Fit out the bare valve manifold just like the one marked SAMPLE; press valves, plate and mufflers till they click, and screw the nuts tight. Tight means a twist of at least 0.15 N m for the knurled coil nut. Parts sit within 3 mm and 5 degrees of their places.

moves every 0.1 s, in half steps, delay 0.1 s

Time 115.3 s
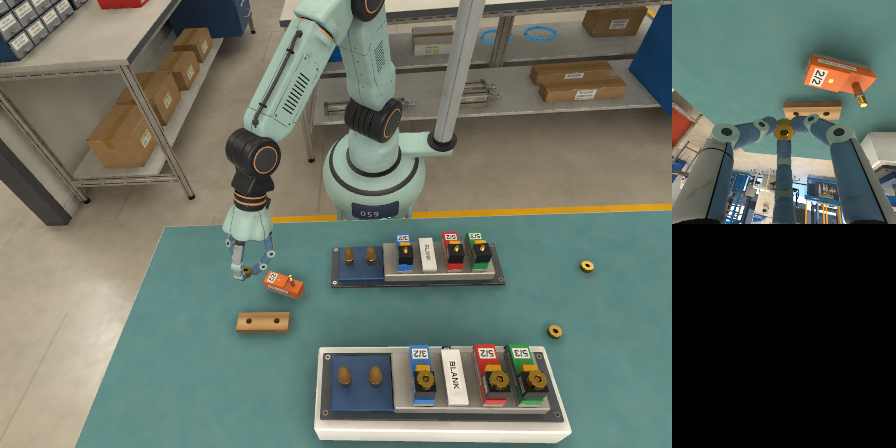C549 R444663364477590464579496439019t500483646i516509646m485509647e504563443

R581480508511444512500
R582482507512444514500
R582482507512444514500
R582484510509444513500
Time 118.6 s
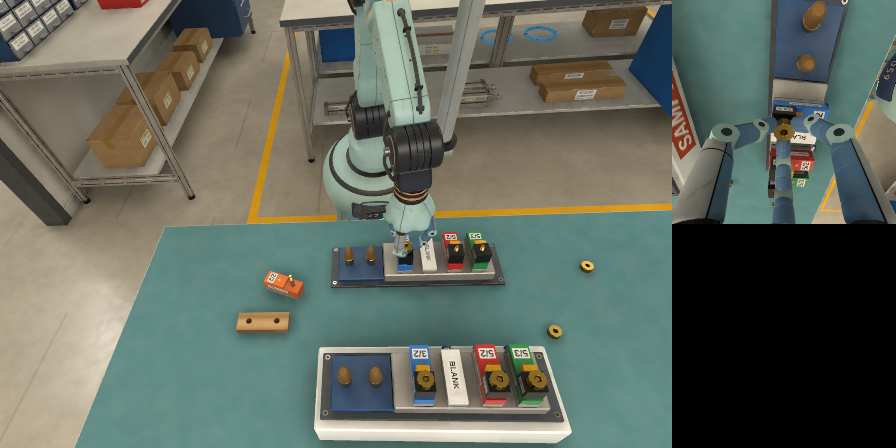C549 R524662372500600501545499590019t500482646i516509646m485508647e514561449

hold
R500502500
hold
R500502500500508500500t500510496i489493494m512493494
R500502500500522500500i489492494
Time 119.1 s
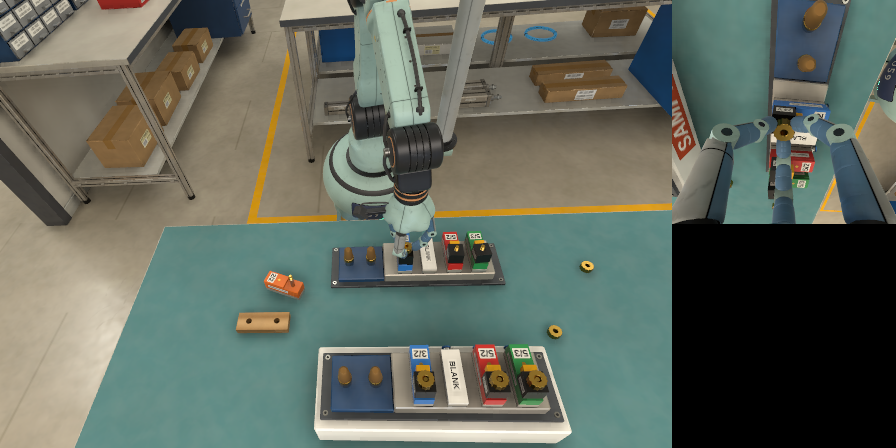C549 R524662372500600500545500589019t500482646i516508646m485508647e514561449

R500502500500552500500
R500502500500588500500
R500502500500610500500i488493494
R500502500500618500500
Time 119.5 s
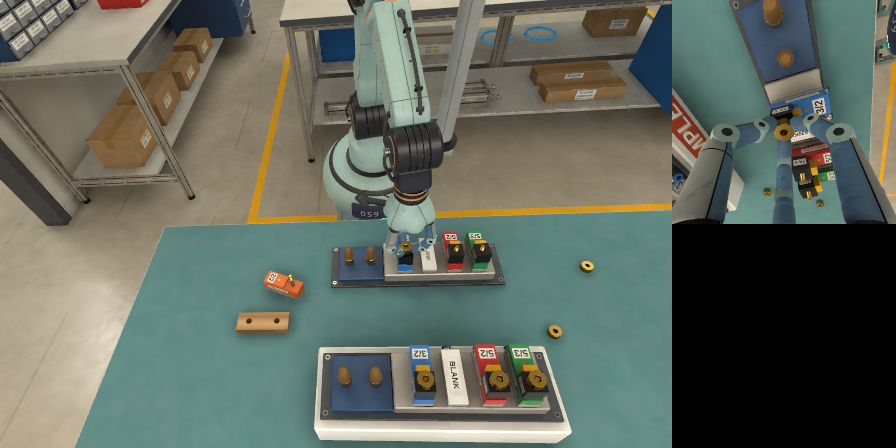C549 R524662372500600500588500548019t500482646i516508646m485509647e514561449

R500502500500620500500
R498502501500622500500
R498502501500618500500
R500502500501618497500
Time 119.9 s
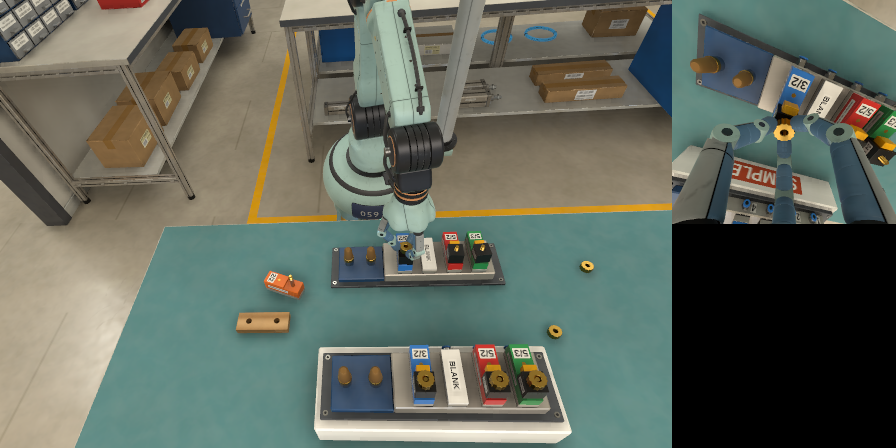C549 R524662372499600500596500471019t500483646i516508646m485509647e514561449

R501502502501618497500i488494494m511491494
R499502503500620500500
R501502502500620500500
R501502502500618500500
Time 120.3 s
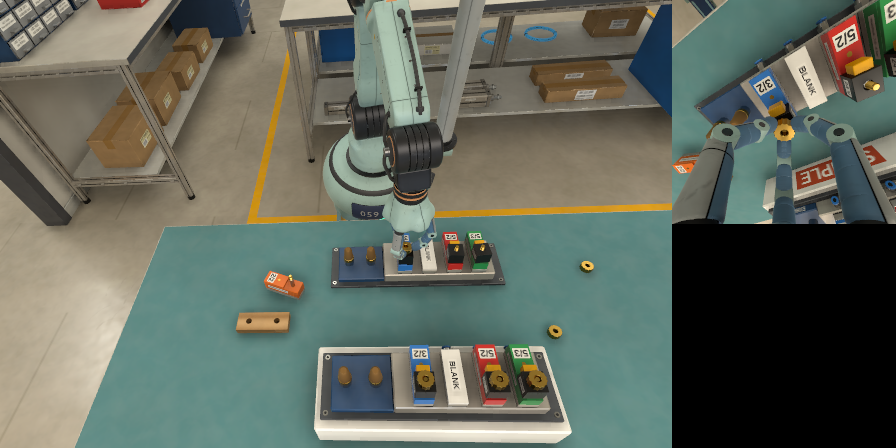C549 R524662372500600500538500407019t500483646i516508646m485509647e514561450

R500502500502618499500
R500502500502618499500
R501500502500620500500
R501500502500620500500
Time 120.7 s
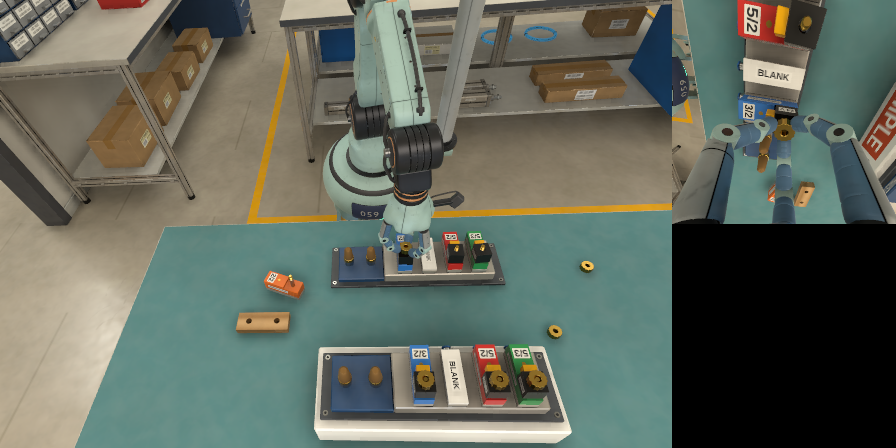C549 R524662372499600500442500419019t500483646i516508646m485509647e514561449

R501502502499618498500
R501502502499618498500
R501500502500620500500
R501500502500620500500
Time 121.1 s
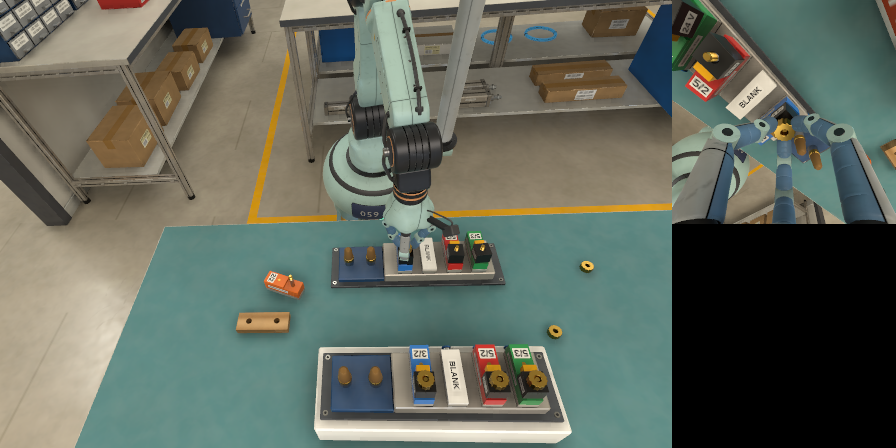C549 R524662372500600500401500483019t500483646i516508646m485509647e514561450

R501502502500620500500
R501500502500620500500
R500500500500602500500t500505498i493497497m505496497
R500502500500566500500t500501500i500501500m499500500
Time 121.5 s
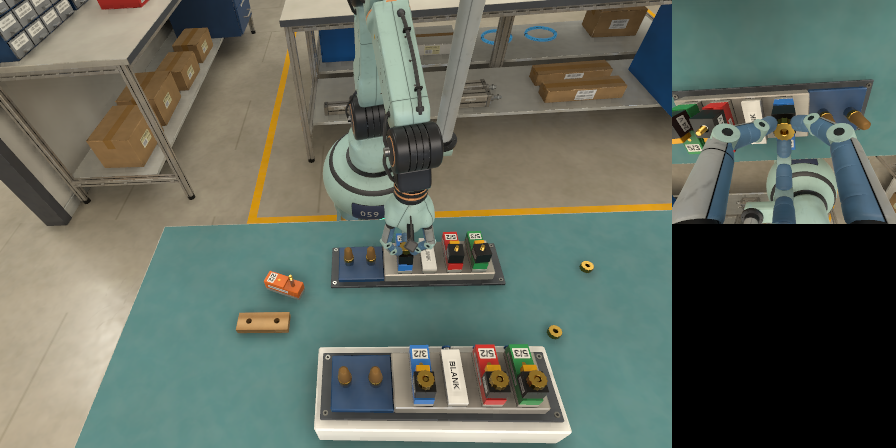C549 R524662372500600500424500565019t500482647i517508646m486508647e514561450

Rt500498500i502501500m498501500
R500500500500492500500t500496500i503502500m496502500
R500500500500452500500
R500500500500412500500
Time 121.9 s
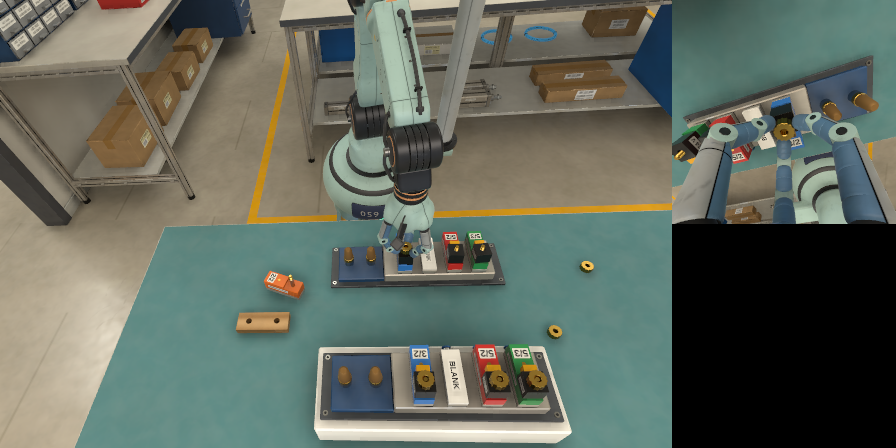C549 R524662372500600500432500573025t500479647i519509646m483510647e514561450

R500500500500388500500i500501500m498501500
R500500500500384500500
R500500500500382500500i500501500
R500500500500380500500
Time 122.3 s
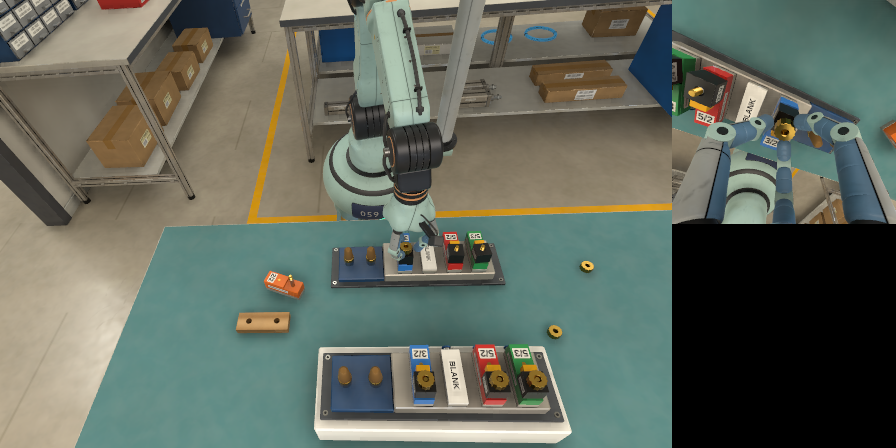C549 R524662372500600500400500501028t500478647i519511646m481511647e514561449

R500500500500380500500
R500500500500380500500
R500500500500382500500
R500500500498382501500
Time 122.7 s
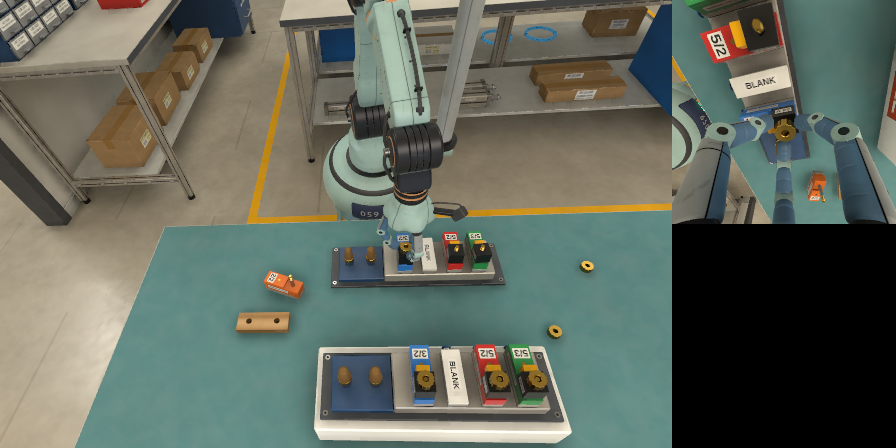C549 R524662372500600500438500422029t500478647i520511646m480511647e514561449

R500500500498382501500
R500500500500384500500
R499500498500382500500
R499500498501382502500
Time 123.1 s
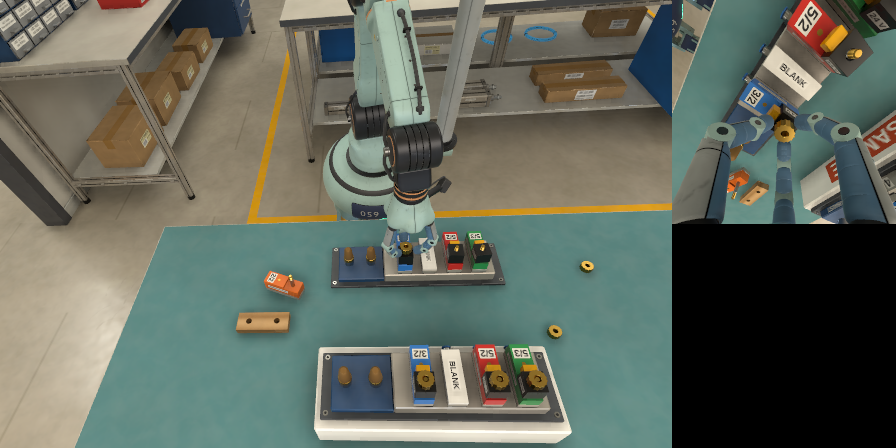C549 R524662372500600500522500402029t500478647i520511646m480511647e514561450

R500500500501382502500
R500500500500380500500
R500500500500382500500
R500500500500382500500
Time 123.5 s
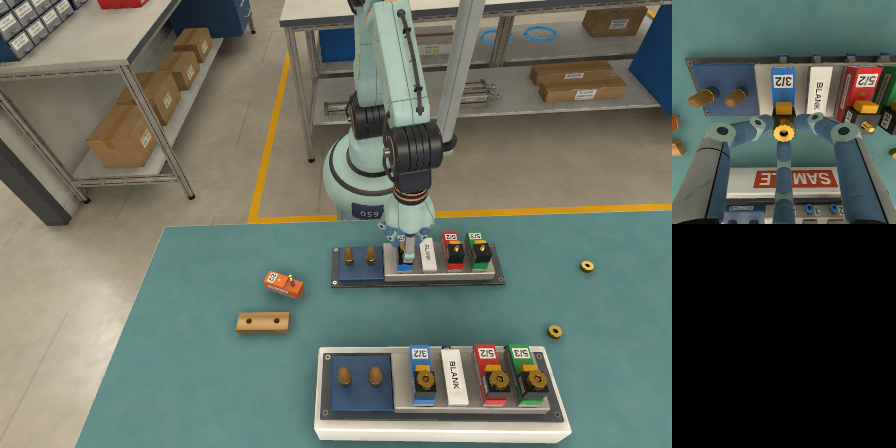C549 R524662372500600500590500456029t500478647i520511646m480511647e514561449

R500500500500384500500
R500500500498382501500
R500500500498382501500
R501500502500382500500
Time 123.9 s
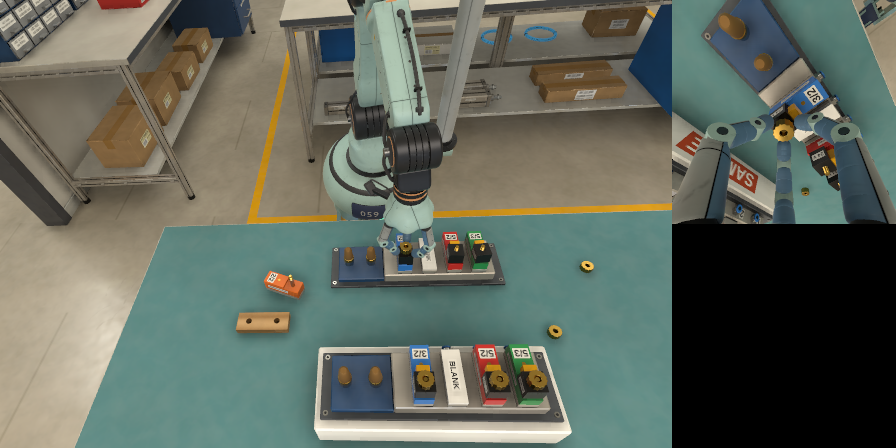C549 R524662372500600500585500552029t500478647i520511646m480511647e514561450

R500500500500400500500t500506500i496498500m505497500
R500500500500432500500
Rt500506500i496498500
R500500500500508500500t500500499i496498500m501500500
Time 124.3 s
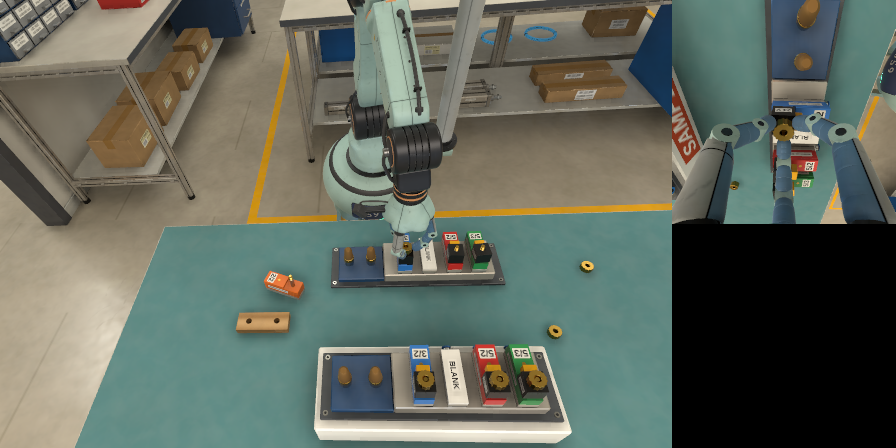C549 R524662372500600500548500588022t500481648i517510647m483509647e514561449

R501500502500548500500t500505498i497498499m504498498
R501502502500588500500t500509496i493496496m509495496
R500500500500612500500t500512495i489494494m512492494
R500500500500618500500t500513494i488494493m512491493
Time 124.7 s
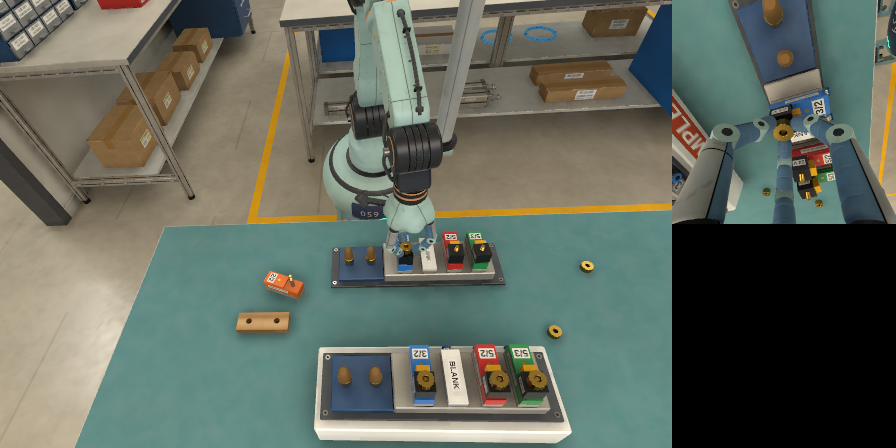C549 R524663372500600500582500558020t500482647i516508646m485510647e514561450

R500500500500620500500t500512495i489494494
R501500502502618499500
R501500502502618499500m511490493
R500500500500620500500
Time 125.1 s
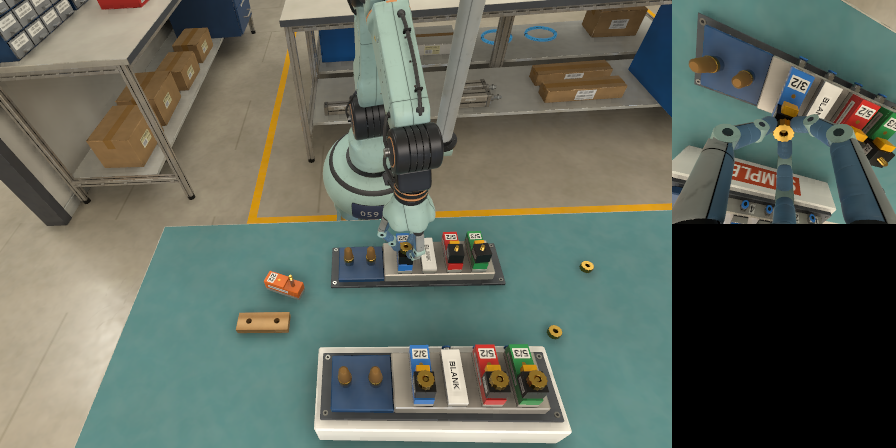C549 R524663372500600500596500472019t500482647i515508646m485510646e514561449

R501498502500620500500
R501498502500620500500
R500500500499620498500
R500498500499620498500
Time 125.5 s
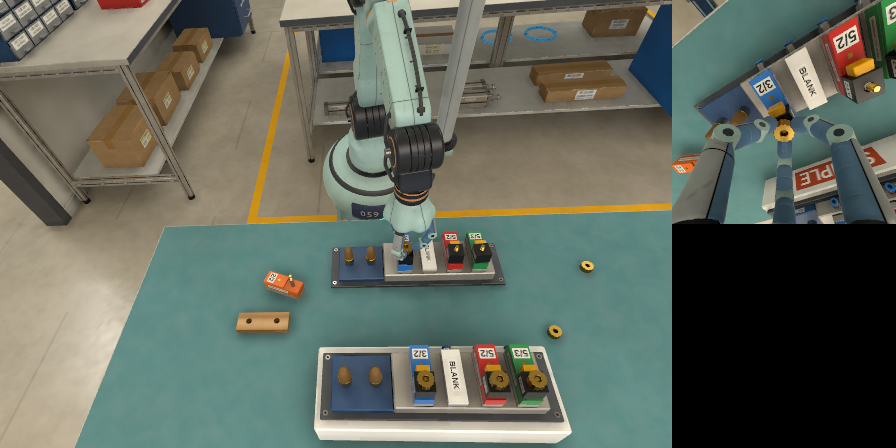C549 R524663372499600500538500408019t500483647i515509646m485510646e514561449

R501498502500618500500
R500500500502620499500
R500498500499620498500
R501498502500622500500
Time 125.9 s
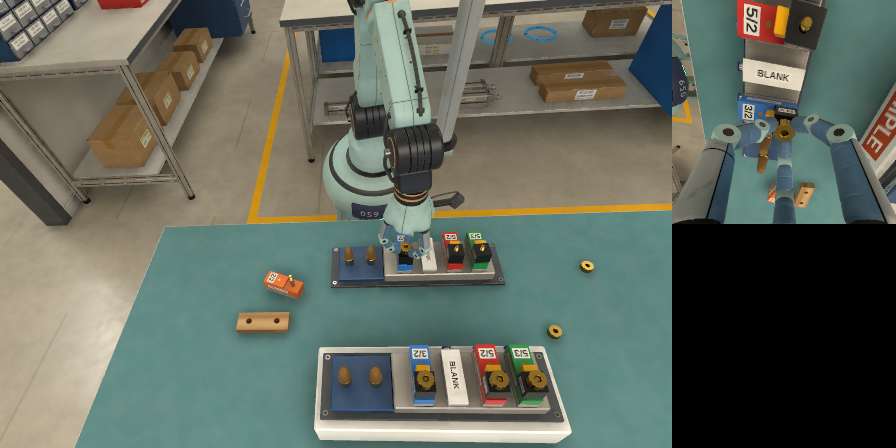C549 R524663372500600500452500413019t500483647i515509646m485510646e514561449

R501498502500618500500i488494494m511489493
R500498500500618500500
R500498500500618500500
R500498500500620500500
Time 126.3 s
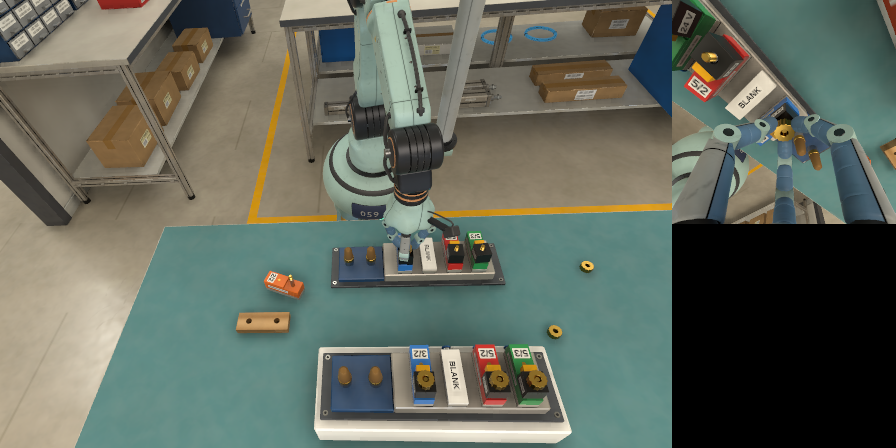C549 R524663372500600500401500483019t500483647i515509646m485510646e514561449

R499498503500618500500
R499498503500618500500
R501498502500600500500t500506498i494497497m505494497
R501498502500566500500t500501500i500501500m500501500
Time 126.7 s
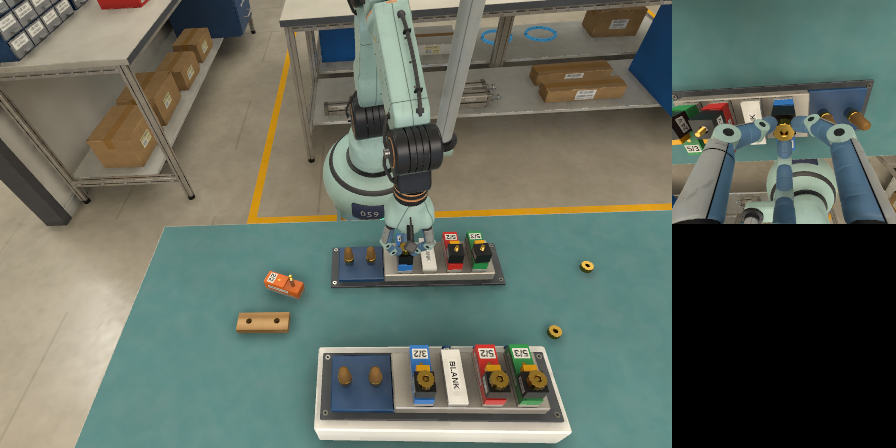C549 R524663372500600500429500570019t500482647i516509646m485509646e514561449

R500498500500538500500t500498500i502501500m498501500
Rt500496499i503502500m496502500
Ri502502500
Rm498501500
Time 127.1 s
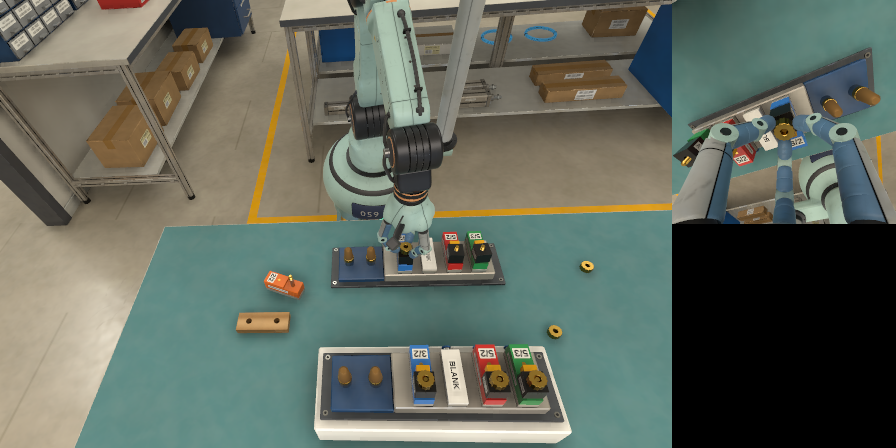C549 R524662372500600500442500581025t500479647i518510646m483511646e514561449

Rt500498500m499500500
R500500500500492500500t500499500m499500500
R500500500500476500500
R500500500500448500500
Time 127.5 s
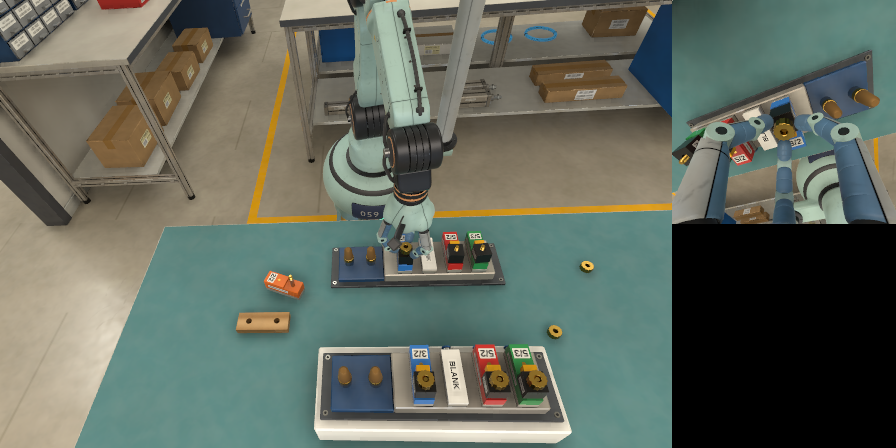C549 R524662372500600500435500576029t500477647i519511647m481511646e514561449

R500500500500412500500
R500500500500388500500
R500500500500384500500
R500500500500382500500
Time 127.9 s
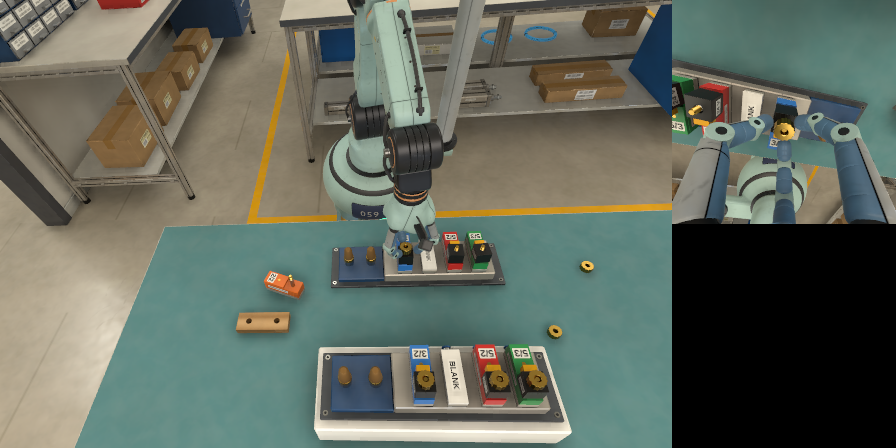C549 R524662372500600501402500522029t500477647i519511647m481512646e514561449

R500500500500382500500
R500500500500382500500
R500500500500378500500
R500500500500382500500
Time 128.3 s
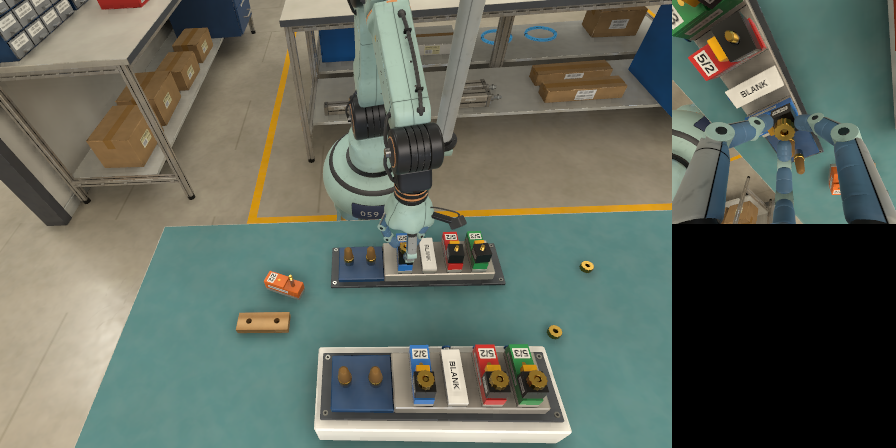C549 R524662372500600500430500429029t500477647i519511647m481512646e514561449

R500500500500384500500
R500500500500384500500
R500500500500380500500
R500500500500382500500
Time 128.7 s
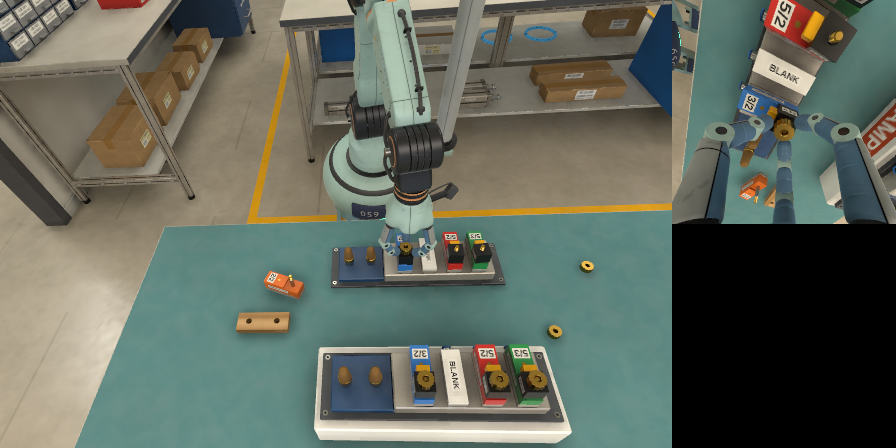C549 R524662372500600500499500400029t500477647i519511647m481512646e514561449

R500500500500382500500
R500500500500380500500
R500500500500380500500
R500500500500382500500
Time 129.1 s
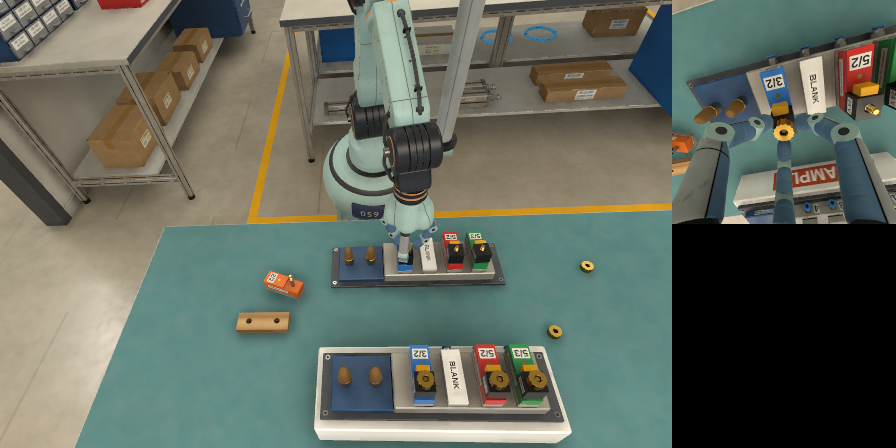C549 R524662372500600500578500438029t500477647i519511647m481512646e514561449

R500500500500384500500
R500500500498382501500
R500500500498380501500
R501500502500380500500
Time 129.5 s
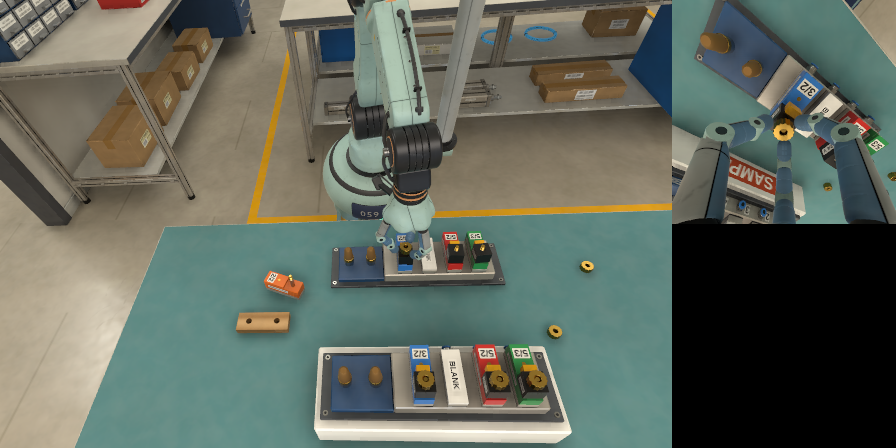C549 R524662372500600500598500521029t500477647i519511647m481512646e514561450

R500500500501380502500
R500500500498402501500t500505500i496497500m504497500
R500500500500432500500
Rt500505500i496497500
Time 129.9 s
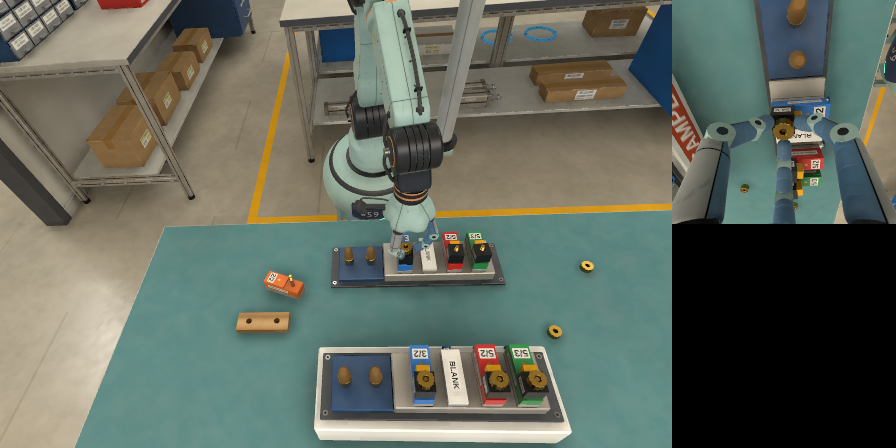C549 R524662372500600500554500584025t500479647i518510647m482510647e514561449

R500502500500508500500t500500499i496497500m504497500
R500500500500550500500t500503499i497498499m503498499
R500500500500588500500t500507497i492496496m507496496
R500502500500610500500t500511495i488495493m511493493
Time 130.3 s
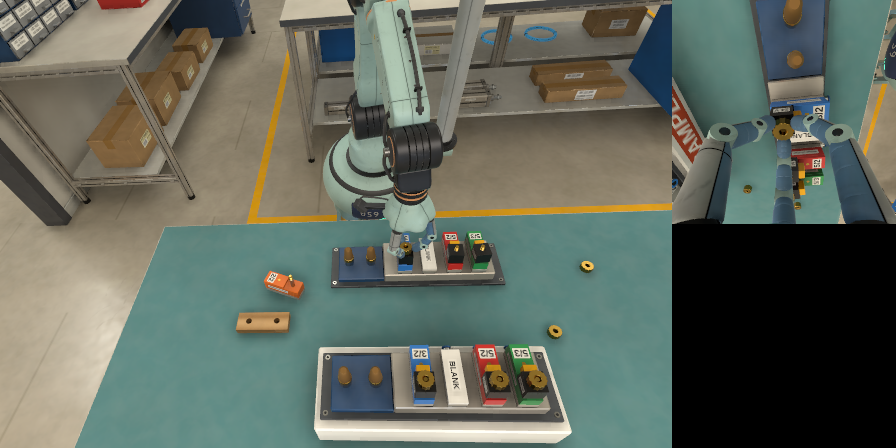C549 R524662372500600500568500573021t500480647i516508647m484509647e514561449

R500500500500620500500t500511495i487494493m512492493
R500500500500620500500
R500500500500620500500
R500498500500620500500
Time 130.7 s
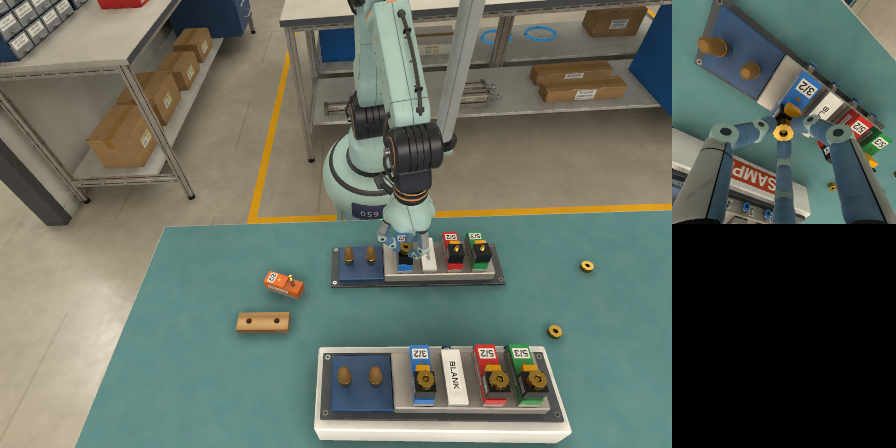C549 R524663372500600500600500494019t500482646i515509646m485509646e514561449

R500498500500618500500
R500500500499620498500
R498500501499620498500
R498498501502620499500
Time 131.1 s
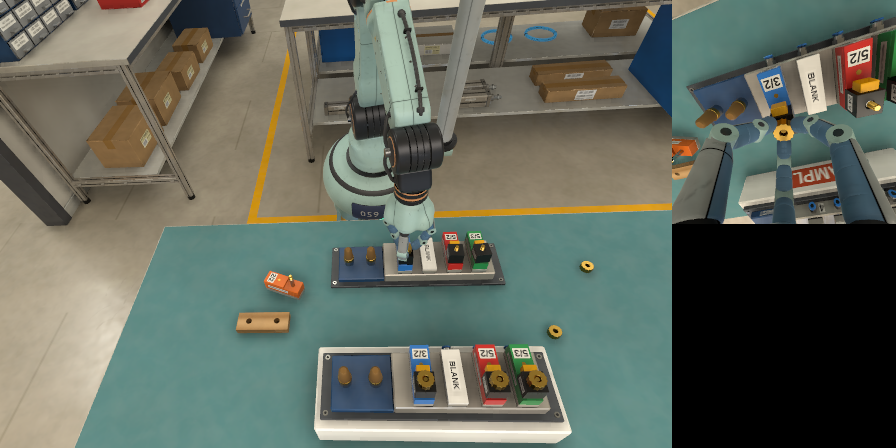C549 R524663372500600499557500418019t500482646i515509646m485509646e514561449

R500498500502618499500
R501498502500616500500
R501498502500620500500
R500498500500618500500
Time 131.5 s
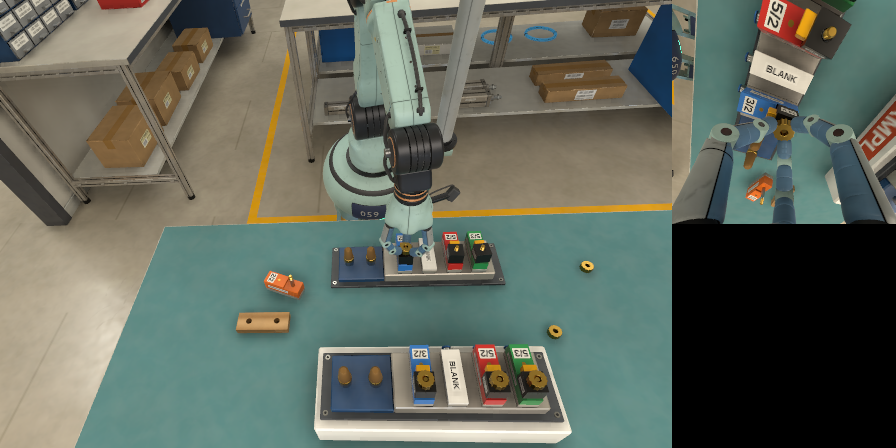C549 R524663372500600500472500404019t500482646i515509646m485510646e514561449

R498498501500618500500
R499498503500618500500
R501498502500618500500
R501498502500622500500
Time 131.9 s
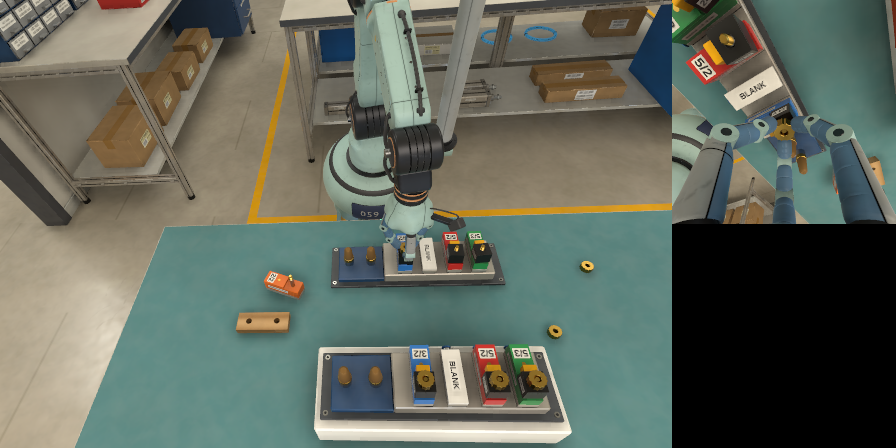C549 R524663372500600500404500471019t500482646i515509646m485510646e514561449

R501498502499620498500
R501498502499618498500
R501498502500618500500
R501498502500602500500t500504498i493497497m506495497
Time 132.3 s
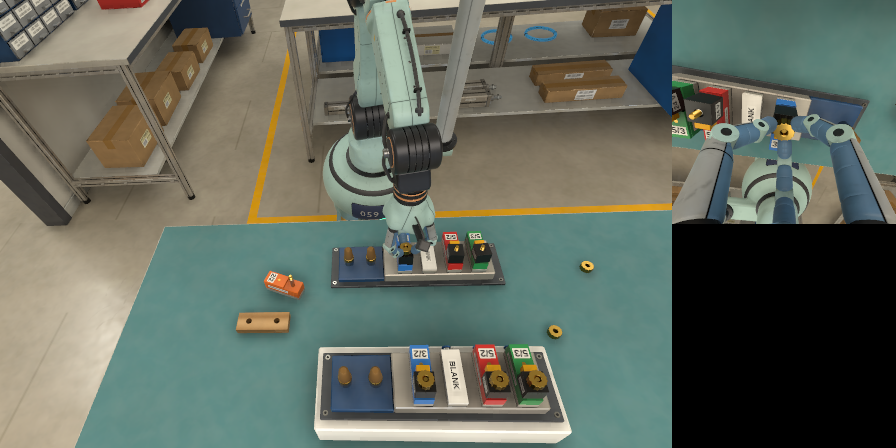C549 R524663372500600500418500557019t500482646i515509646m485509646e514561449

R501498502500570500500t500501500i499500500m500500501
Rt500498500i502501500m498501500
R500498500500492500500t500497500i502502500m497502500
R500500500500452500500
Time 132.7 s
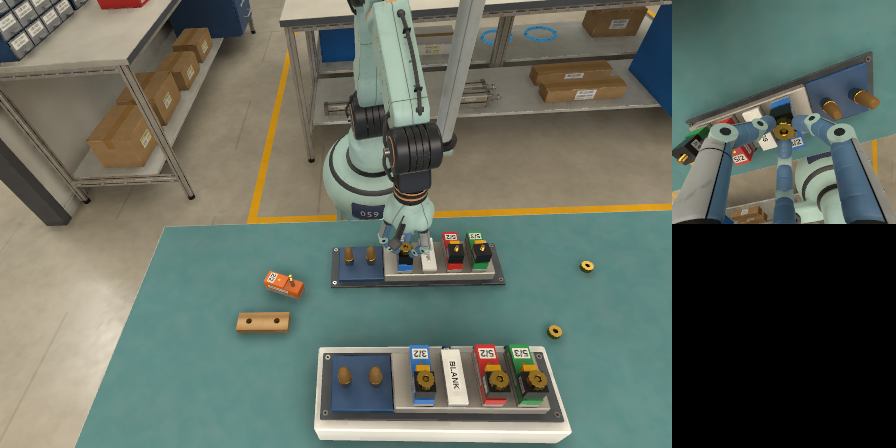C549 R524662372500600500436500577024t500480647i518510647m483511647e514561449

R500500500500412500500
R500500500500390500500i501501500m499500500
R500500500500384500500m499500500
R500500500500386500500i501500500m499500500
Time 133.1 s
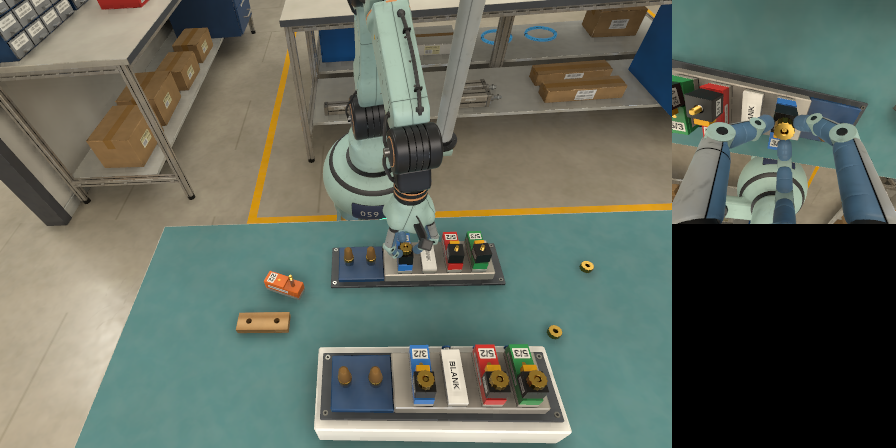C549 R524662372500600500403500523027t500478646i518511647m482511647e514561449

R500500500500384500500t500499500i501500500
R500500500500386500500
R500500500500382500500
R500500500500382500500
